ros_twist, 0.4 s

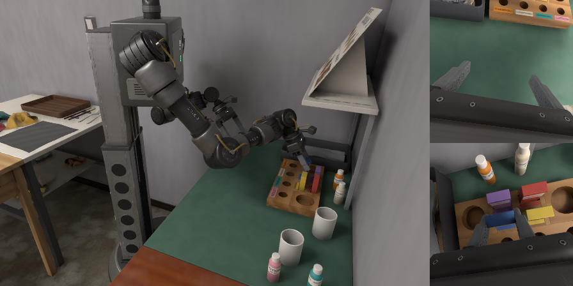R 645 -132 96, 51 -21 -83, -37 -93 0, 43. L 374 87 123, 55 -35 -75, -53 -85 0, 110. Base. Camera 287 -1082 668, -1 89 -45, 100 1 1

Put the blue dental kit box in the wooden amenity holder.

right_twist: {linear: {x: 0.001, y: 0.000, z: -0.006}, angular: {x: 0.00, y: 0.00, z: 0.00}}
right_gripper: {position: 0.038}
left_twist: {linear: {x: 0.000, y: 0.000, z: 0.000}, angular: {x: 0.00, y: 0.00, z: 0.00}}
left_gripper: {position: 0.110}
cmd_vel: {linear: {x: 0.000, y: 0.000}, angular: {z: 0.000}}
